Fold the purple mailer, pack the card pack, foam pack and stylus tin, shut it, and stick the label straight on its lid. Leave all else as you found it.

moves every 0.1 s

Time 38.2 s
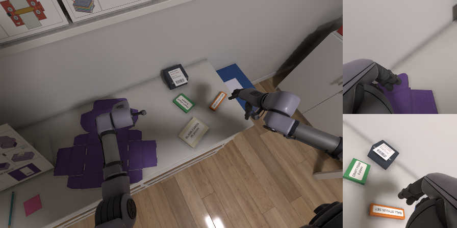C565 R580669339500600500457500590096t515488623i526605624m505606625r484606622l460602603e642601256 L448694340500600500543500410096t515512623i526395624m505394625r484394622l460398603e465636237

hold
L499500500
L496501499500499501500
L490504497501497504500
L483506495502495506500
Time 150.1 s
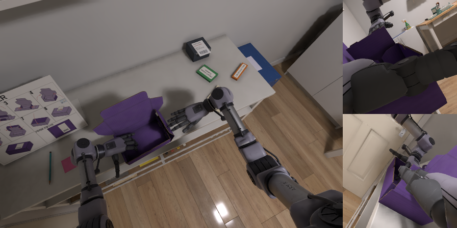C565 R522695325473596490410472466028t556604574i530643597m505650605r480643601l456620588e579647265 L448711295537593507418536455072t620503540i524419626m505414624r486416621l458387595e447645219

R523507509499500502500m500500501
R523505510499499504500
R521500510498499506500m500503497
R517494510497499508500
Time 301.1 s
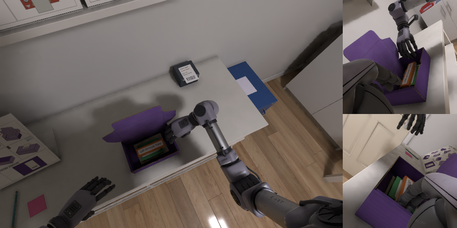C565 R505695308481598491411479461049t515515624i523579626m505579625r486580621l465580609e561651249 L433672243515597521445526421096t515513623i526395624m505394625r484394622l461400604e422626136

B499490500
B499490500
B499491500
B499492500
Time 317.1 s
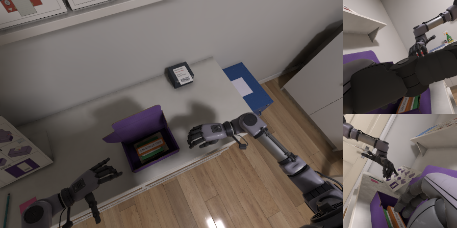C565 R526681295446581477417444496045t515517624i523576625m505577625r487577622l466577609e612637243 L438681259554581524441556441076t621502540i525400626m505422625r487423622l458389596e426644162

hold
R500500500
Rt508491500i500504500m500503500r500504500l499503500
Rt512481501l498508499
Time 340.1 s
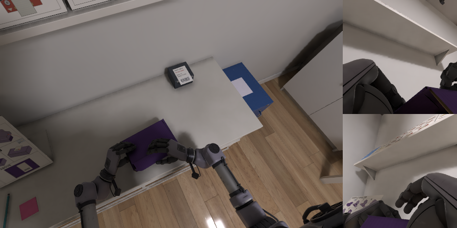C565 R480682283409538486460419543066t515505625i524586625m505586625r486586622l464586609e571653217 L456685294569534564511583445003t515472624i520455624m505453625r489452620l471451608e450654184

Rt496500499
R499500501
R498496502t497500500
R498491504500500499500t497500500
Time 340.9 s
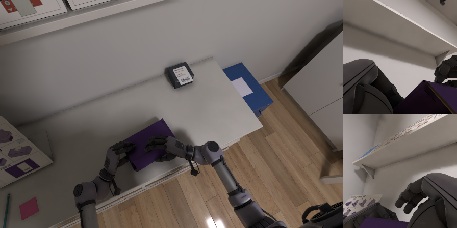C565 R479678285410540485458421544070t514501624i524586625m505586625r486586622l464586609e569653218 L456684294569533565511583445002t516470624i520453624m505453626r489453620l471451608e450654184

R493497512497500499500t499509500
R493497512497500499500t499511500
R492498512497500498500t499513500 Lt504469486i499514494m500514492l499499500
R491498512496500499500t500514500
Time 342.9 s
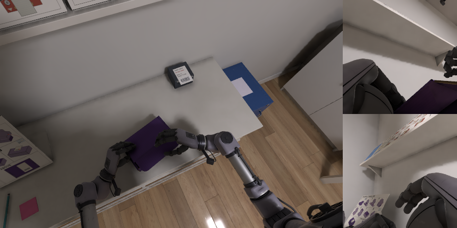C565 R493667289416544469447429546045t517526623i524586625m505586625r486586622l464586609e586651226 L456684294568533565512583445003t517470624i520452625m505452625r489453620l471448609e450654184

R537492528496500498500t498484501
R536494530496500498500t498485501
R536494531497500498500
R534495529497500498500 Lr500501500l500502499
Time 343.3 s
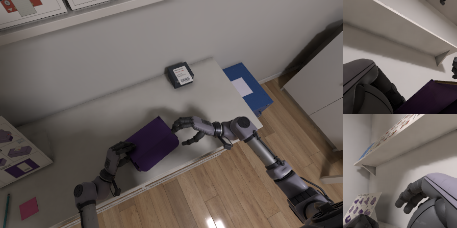C565 R509664301417545467444434549062t515509624i524586625m505586625r486586622l464586609e604643241 L456684294569533565512583445003t517469623i520452625m505452625r489453620l471450609e450654184

R530496526497500498500
R518498516
R506499505 Ll499499500
hold
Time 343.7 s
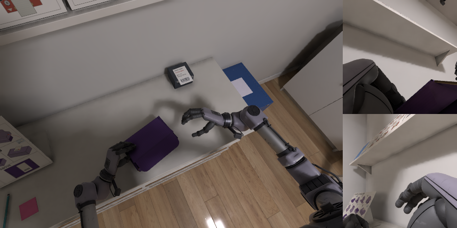C565 R517663309418546466443436551063t515508624i524586625m505586625r486586622l464586609e610637248 L456684294569533565512583445003t517469623i520452625m505452625r489452620l472452608e450654184

hold
hold
hold
R495503507503499495500
R490506515507498490500
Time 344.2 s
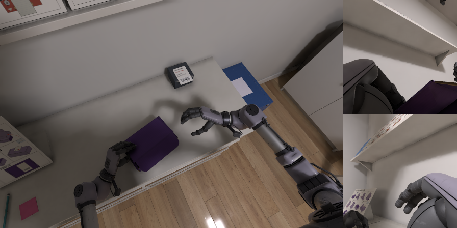C565 R516664311421551466439437549063t515508624i524586625m505586625r486586622l464586609e609638249 L456684294569533565512583445003t516469623i520452625m505452625r489452620l471450608e450654184

R487507521510498488500
R487508523511497486500 Lt502469487l499499500
R486508523511497485500
R485508523511497486500
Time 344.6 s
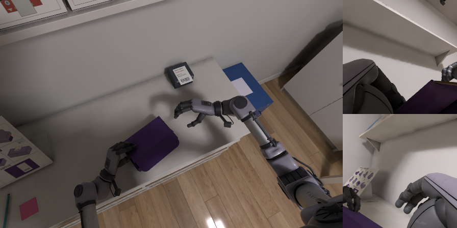C565 R511668321435571473425444536063t515508624i524586625m505586625r486586622l464586609e598643254 L456684294569533565512583445003t516470624i520452625m505452625r489452620l471450608e450654184

R485509523512497486500
R485509523512497485500
R485509522511497485500
R485509522511497486500
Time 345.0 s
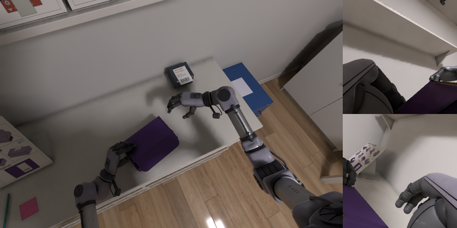C565 R505673331453586483413457524063t515508624i524586625m505586625r486586622l464586609e581647261 L456684294569533565512583445003t516470624i520452625m505452625r489452620l471449608e450654184

R486509522512497486500
R485510522512497486500
R483511520511497486500
R480512516511497486500
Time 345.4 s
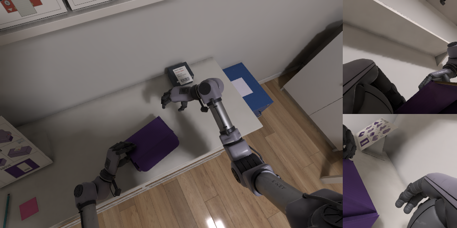C565 R499678341472596497405473513063t515508624i524586625m505586625r486586622l464586609e563647266 L456684294569533565512583445003t516470624i520452625m505452625r489452620l471449608e450654184

R472515505508498490500
R466519492504499495500
R469523486502500498500
R477524487
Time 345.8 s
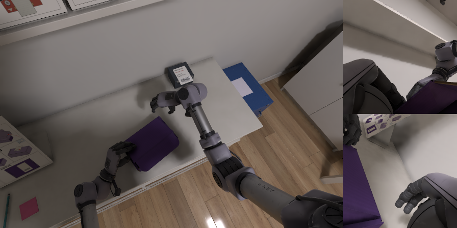C565 R486687339479598502403479510063t515508624i524586625m505586625r486586622l464586609e546647263 L456684294569533565512583445003t516470624i520452625m505452625r489452620l471449608e450654184

R487525491
R497525495
R503523496 Lt501469487i499516493r500501500l499499500
R504518495
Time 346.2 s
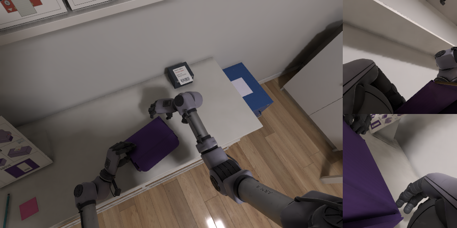C565 R484697336479598502403479510063t515508624i524586625m505586625r486586622l464586609e544647260 L456684294569533565512583445002t516470624i520452625m505452625r489452620l471449608e450654184

R507511493500502500500
R509504491501504500500
R511501490500506500500
R512500490500508500500
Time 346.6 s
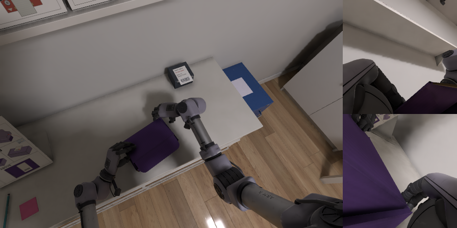C565 R488699332479598504404479517063t515508624i524586625m505586625r486586622l464586609e547650254 L456684294569534564512582445002t515470624i520453625m505452625r489452621l471448608e450654184

R512500490500509500500
R512500489500509500500
R511500489500509500500
R510500490500508500500
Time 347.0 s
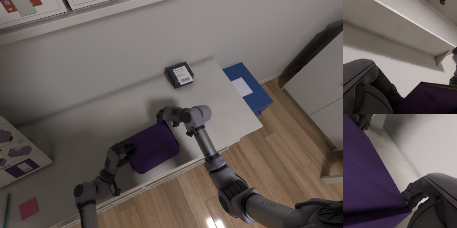C565 R493699328480598507407479531063t515508624i524587625m505586625r486586622l464586609e551653245 L456684294569534564511582445002t515470624i520453624m505452626r489451621l471448608e450654184

R505494498500505500500i500498500
R501486507
R504475511 Li499514494m500515491r500504498l499499500
R512469509
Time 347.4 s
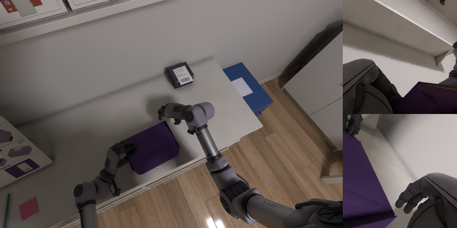C565 R495693330480598507408479533063t515508624i524585625m505586625r486586622l464586609e552653244 L456684294569534564511582444002t514470624i520453624m505452626r489451621l471448608e450654184

R523469503
R533470498i500501500
R542476493 Lt504469486m500515490l499499500
R545481491
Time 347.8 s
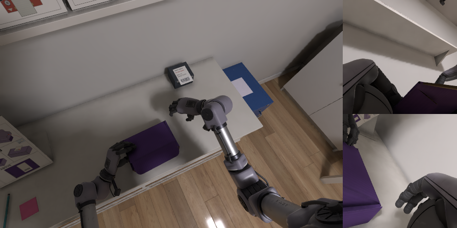C565 R511679329480598508408479533063t515508624i524586625m505586625r486586622l464586609e567653245 L456684294569534564511582445002t515470624i520453625m505452626r489451621l471447608e450654184

R543483490
R536486491
R521492494 Lt504469487l499499501
hold
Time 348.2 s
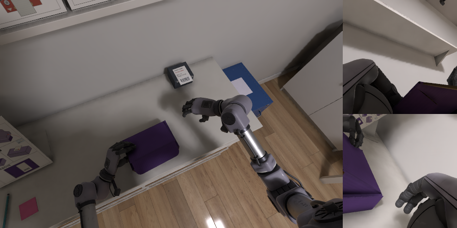C565 R523674326480598507408479533063t515508624i524586625m505586625r486586622l464586609e590648245 L456684294569534564511582445002t515470623i520453625m505452626r489451621l470446609e449654184

hold
Lm500516490l500501500
R500499500499500500500
R499495499496501504500 L500501500498499499500
R497490499494502508500 L500499501496499499500
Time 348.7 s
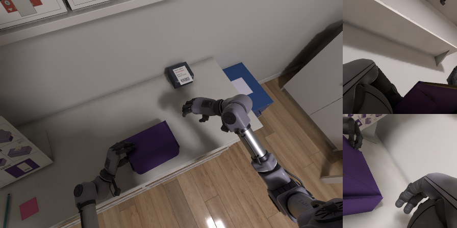C565 R523673326478597505409477534063t515508624i524586625m505586625r486586622l464586609e591648246 L456684294569533564512582444002t515470623i520453625m505452626r489451621l470446609e450654184

R497487499492503511500 L500498502495499498500t504469487l500501500
R496485498490504513500 L500497502494499498500
R496485498490504513500 L500496502494499498500
R495485498489504513500 L500495503493498497500
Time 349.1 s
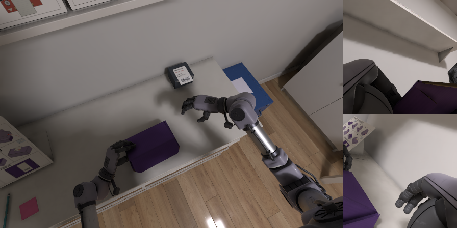C565 R520667324461592494416467543063t515508624i524586625m505586625r486586622l464586609e600643249 L456682295570536562515577438002t515470623i520453625m505452626r489451621l471447609e451654182

R495485498489504514500 L500495504493498497500t505469487l500501500
R496485498490504514500 L499495504493499497500
R496485498490504513500 L499496504494500497500t504472489i499512495m500515491r500502499
R495485498490504513500 L499496504494500497500t504471488i499513494l500501500
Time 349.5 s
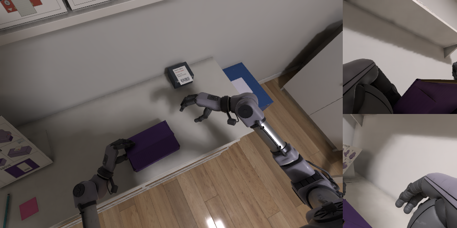C565 R518660323443580483426459553063t515508624i524586625m505586625r486586622l464586609e607639251 L455680296571539559519570431002t516470624i520453625m505452625r489452620l471448609e453654182

R495486498490504513500 L499496504493499497500t504469487i499514493m500515490l500501500
R495486498489504514500 L499496503493499497500r500501500l500501500
R495486498490504514500 L498497503494499497500t503472489i499512495m500514491l500501500
R495486498490504513500 L498497503495500497500t504469487i499515493m500515490l500502500
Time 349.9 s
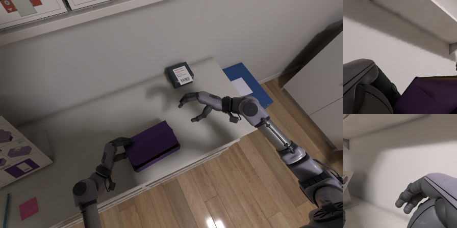C565 R515653322427564476439454564063t515508624i524586625m505586625r486586622l464586609e610636252 L455678298573541555523562425002t516470623i520452625m505453625r489453621l471449609e455654182

R495487497491503512500 L498497503495500498500t503472489i499514494m500514491
R496490498493503510500 L499498502496500499500t503471488i499515493m500515490
R498495499495502506500 L500499501t503472489i499514494m500514491l500502500
R499498499 Lt502478493i499510496m500512492l500501500
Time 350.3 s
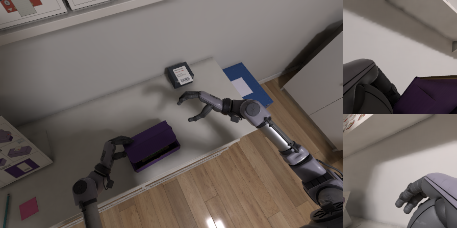C565 R513648321418550473448454572063t515508624i524586625m505586625r486586622l464586609e612635251 L454678298574542553524557421002t516470624i520452625m505453625r489453621l471451609e456654183

hold
Lt502478492l500501500
L500500500t502477492i499509496
hold
hold
L500500501
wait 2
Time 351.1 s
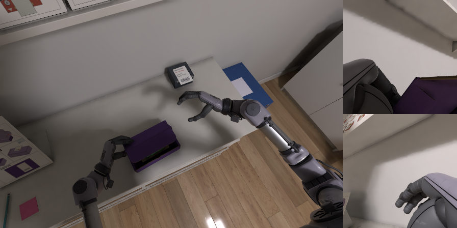C565 R513648321418550473448454572063t515508624i524586625m505586625r486586622l464586609e612635251 L454677299574542553524557422002t516471624i520453624m505454625r489453620l472452609e456654183

hold
Lt501488497i500504499m500506497
L500500501499501501500t500501500i500499500m500501500
L500501502499503502500m500499500r500499500l500499500
L500501502499503502500
L499501502499503502500t500499500i500497501m500498500r500498500l500498500
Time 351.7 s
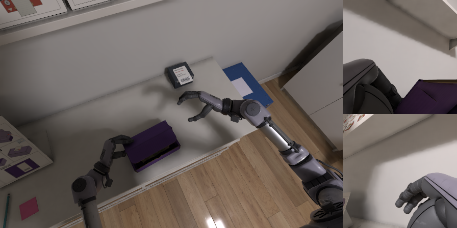C565 R513648321418550473448454572063t515508624i524586625m505586625r486586622l464586609e612635251 L454678299574544550520557420006t516474624i520454624m505453625r489453620l472451609e455654184

L500501501499503502500t500499499m500498500r500498500l500498500
L499501501499503502500t500502499i501493501m500494500r499494500l499496500
L499501502499503502500t499504499i501484501m500489500r499490500l497486501
L499500502499503502500t499507500i502475499m500487500r499486501l497484501
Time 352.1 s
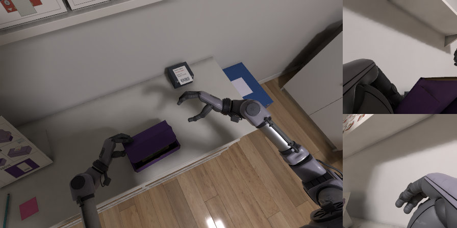C565 R513648321418550473448454572063t515508624i524586625m505586625r486586622l464586609e612635251 L454678299575547546515556418015t516478624i521448626m505447625r489446620l470445610e453654187

L500500501499503502500t498510500i502481498m500485500r499484501l497484500
L500500500498506503500t499512500i501485499m500487500r499489501
L499500500497509506500t499513500i501491501m500486501r499487501l498489499
L497499501496512508500t500510499r499491500
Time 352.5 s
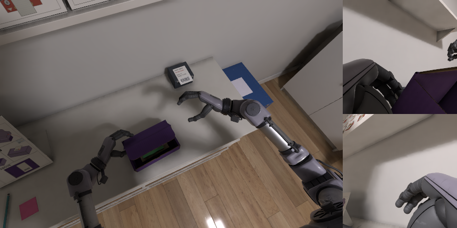C565 R513648321418550473448454572063t515508624i524586625m505586625r486586622l464586609e612635251 L454678299576552538505554416049t515491624i523425625m505429625r487430622l467428610e451654190

L497500500496512507500l499494500
L494500497498507505500t500497500m500498500
L490500493499502502500t500494501r500499500
L486501491500499499500t500494501
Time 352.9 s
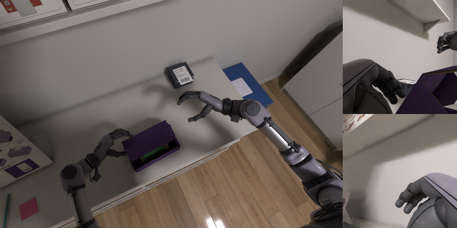C565 R513648321418550473448454572063t515508624i524586625m505586625r486586622l464586609e612635251 L451679297576559527491551414055t515493624i523423625m505423625r487423621l466422609e447653193

L482502490501497497500t500495501
L474501486502495497500
L467500482502494496500t500497500
L465500482502494496500t500497500
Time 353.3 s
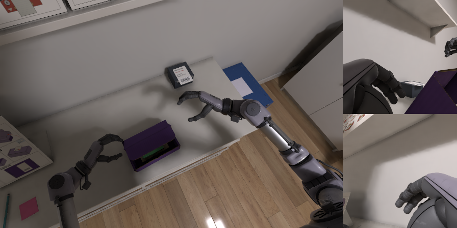C565 R513648321418550473448454572063t515508624i524586625m505586625r486586622l464586609e612635251 L442679293576556532497552415051t515489625i523423625m505423625r487423621l466422609e437651185

L467501483501495497500t500497500
L480500490501497498500t500497500
Lt500497500
L501500501t500497500
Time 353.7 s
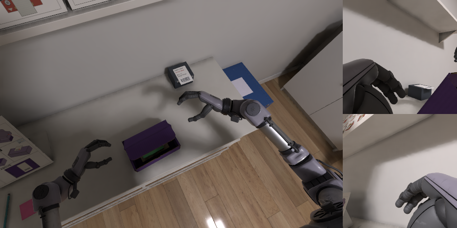C565 R513648321418550473448454572063t515508624i524586625m505586625r486586622l464586609e612635251 L431679287576552538505554416047t515485625i523423625m505423625r487423621l466422609e430649180

hold
B501500501
B507498509
B515496520
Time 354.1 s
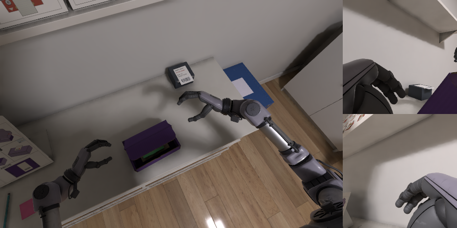C565 R512648321418550472448454572063t515508624i524586625m505586625r486586622l464586609e612635253 L431679287576552538505554416045t515483625i523423625m505423625r487423621l466422609e430649180

B519495525
B514497518
hold
hold
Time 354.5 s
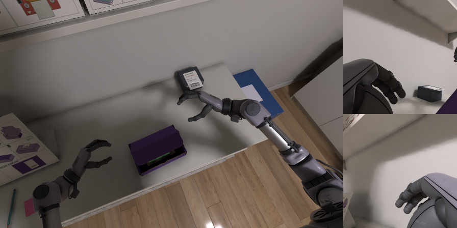C565 R515647322418550473448453572063t515508624i524586625m505586625r486586622l464586609e614634251 L433678288576552538504554416045t515483625i523423625m505423625r487423621l466422609e432648181

L501501498
hold
hold
hold
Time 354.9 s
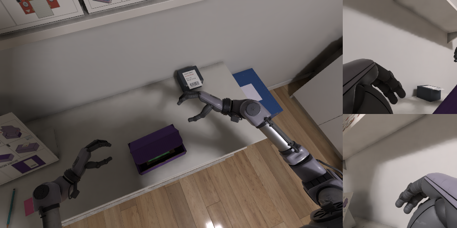C565 R515647321418550473448454572063t515508624i524586625m505586625r486586622l464586609e614634251 L434678288576552538505554416045t515483625i523423625m505423625r487423621l466422609e432648181

R500500495 L499502502495504500500t500502500i500498500m500498500r500498500l500498500
R499500489501501501500 L498503505491508500500t500506500i500495500m500494500r499494500l499495500
R498500485502502501500 L497503507488511501500t500509500i501492500m500491500r499491500l499494500
R496500482502502501500 L497504506487512501500t500511500i501490500m500490500r499490500l498493500
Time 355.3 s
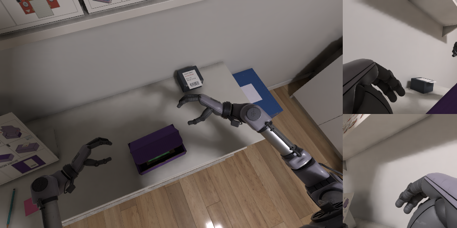C565 R515647317417549475450452572063t515508624i524586625m505586625r486586622l464586609e616634248 L433679289579556523495544410055t515488625i524418625m505418626r486417622l465418610e431647188

R492501482 L496505507486512501500t500511500i501489500m500490500r499489500l498493499
R488501483501501500500 L496505507486512501500t500511500i501489500m500489500r499489500l498492498
R485500486502500500500 L497505507486513501500t500511500i501490500m500489500r499490500l498492497
R482500487 L497505507486513501500t500511499i501490500m500489500r499491500l498491496
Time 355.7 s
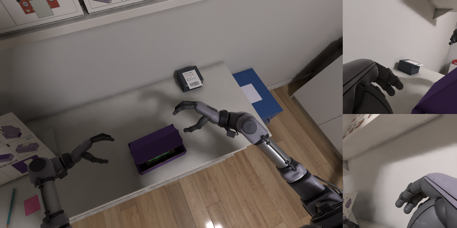C565 R510647310416550477451450572063t515508624i524586625m505586625r486586622l464586609e611639239 L432682291581559496478524406084t515503625i525404625m505404626r485404622l462408608e429644205

R481501489 L497505508486512501500t501510498m500490500r499493500l498491496
R481501489500500501500 L498506508486512501500i501494499r499494500l499495498
R481501489 L506509510487511501500r500495500l499497499
R482500490501500500500 L515511513490509501500t500501500l500498499
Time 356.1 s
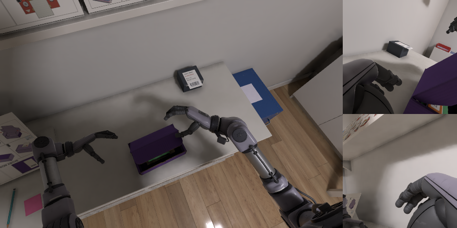C565 R501647305416549477452449571063t515508624i524586625m505586625r486586622l464586609e597647231 L432685294578555470461505408096t515512623i526396625m505394626r484395622l461399604e428635224

R482501489 L527514514494506501500r500499500
R481501489501500500500 L535515515
R481501489 L539517514
R481501489 L538518514
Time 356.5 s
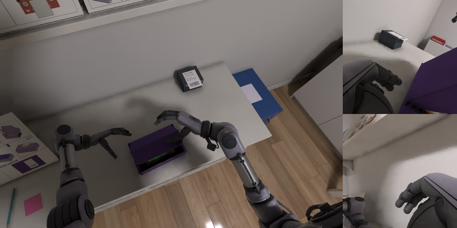C565 R493648301416549478452448571063t515508624i524586625m505586625r486586622l464586609e580651223 L446691299576554463456500410096t515512623i526396625m505394626r484394622l460398603e435632235

R482500490 L532515510
R483500491501500500500 L525512503
R487501492 L516508495
R489501493 L509505491
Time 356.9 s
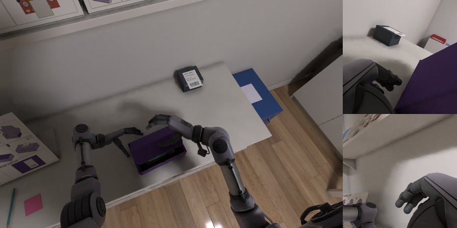C565 R486648297416549479452448570063t515508624i524586625m505586625r486586622l464586609e566652216 L457696301576554463456500410096t515512623i526395625m505394626r484394622l460398603e442634235

R494500496 L504501494
L501500498
hold
hold
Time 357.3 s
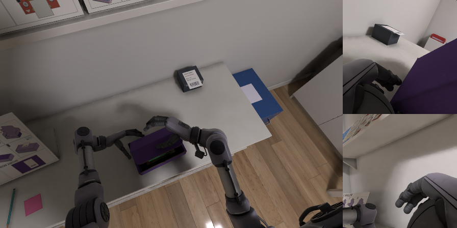C565 R484648296416549479452448570063t515508624i524586625m505586625r486586622l464586609e563652214 L458697299576554463457500410096t515512623i526395625m505394626r484394622l460398603e443636232

R503509492501500501500
R507519484503500502500
R510524480506500503500
R510523481508500504500
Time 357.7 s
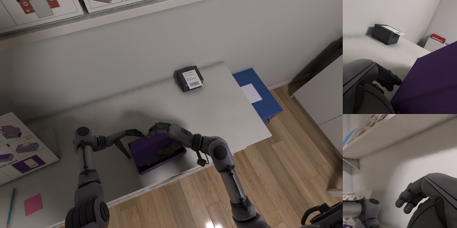C565 R487655290414548481453443568063t515508624i524586625m505586625r486586622l464586609e569650209 L458697299576554463457500410096t515512623i526395625m505394626r484394622l460398603e443636232

R509523481509500505500
R509524480509500505500
R509525483509500504500
R508527485508499503500t500499500
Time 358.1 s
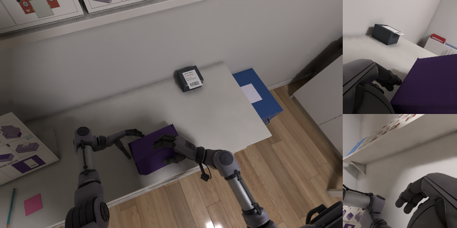C565 R490665282411544488458431559063t515508624i524586625m505586625r486586622l464586609e580648205 L458697299576554463457500410096t515512623i526395625m505394626r484394622l460398603e443636232

R506529489507499503500
R504530491506500503500
R503530492506500503500
R503529493506499503500
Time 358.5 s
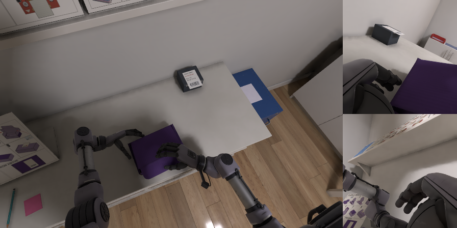C565 R492678278409541492461424552063t515508624i524586625m505586625r486586622l464586609e584648207 L458697299576554463457500410096t515512623i526395625m505394626r484394622l460398603e443636232

R502525497506500502500
R500520502506500502500
R497513507505499502500
R495506510504499502500t499498500
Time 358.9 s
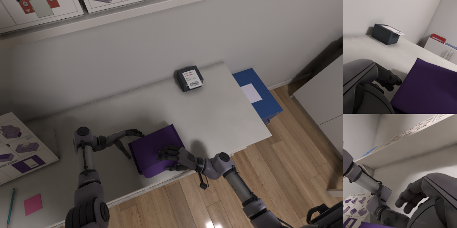C565 R492686278408538495464418545063t516508624i524586625m505586625r486586622l464586609e582649213 L458697299576554463457500410096t515512623i526395625m505394626r484394622l460398603e443636232

R496502507503500501500
hold
hold
Rt498501500
R499499501
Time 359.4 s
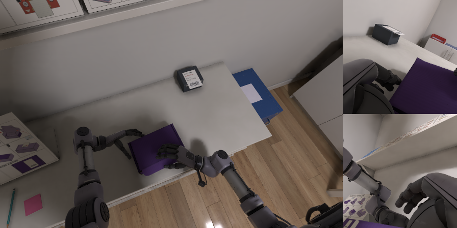C565 R492687280407538496464417543065t516506624i524586625m505586625r486586622l464586609e581650215 L458697299576554464457500410096t515512623i526395624m505394626r484394622l460398603e443636232

R498493504499500500500
R497487508t498502500
R496485509498500499500
R495485509498500499500t497503500
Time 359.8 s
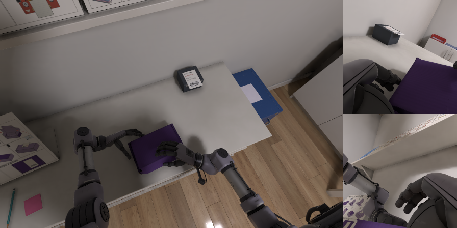C565 R491682283408538495464418545066t516506624i524586625m505586625r486586622l464586609e581650215 L458697300576554464457500410096t515512623i526394624m505394626r484394622l460398603e443636232

R495485509497500499500
R494486511496500498500t497504500
R493489513496500498500
R493493514496501498500t497505500 Li500502501
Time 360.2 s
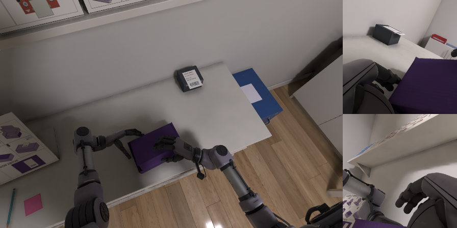C565 R489677287409541492461422550066t515506624i524586625m505586625r486586622l464586609e580650215 L457697300576554464457500410096t515512623i526393624m505394626r484394622l460398603e443636232

R495497509497500499500
R497499504t498506501
Li500504502
R498501501500500501500t498507500 Li499505502
